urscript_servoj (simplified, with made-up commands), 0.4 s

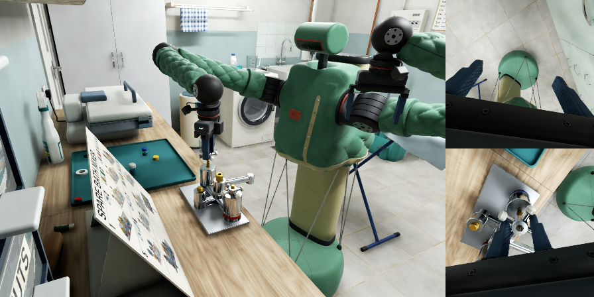R joints 111 30 -101 108 -73 84 -42, 695 -5 998, 0 0 -100, -88 -47 0, 30. L joints 131 78 -90 136 -54 110 -85, 416 361 1157, -1 0 -100, 50 -86 0, 110. Torso joints 528. Base. Camera 1227 622 1384, -63 -66 -41, -73 68 2
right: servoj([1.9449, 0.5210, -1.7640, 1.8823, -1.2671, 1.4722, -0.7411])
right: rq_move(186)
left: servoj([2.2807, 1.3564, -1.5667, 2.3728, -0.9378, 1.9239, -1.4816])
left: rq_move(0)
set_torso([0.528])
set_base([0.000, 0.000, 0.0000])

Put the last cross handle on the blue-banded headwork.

right: servoj([1.9426, 0.5208, -1.7661, 1.8816, -1.2692, 1.4708, -0.7332])
right: rq_move(208)
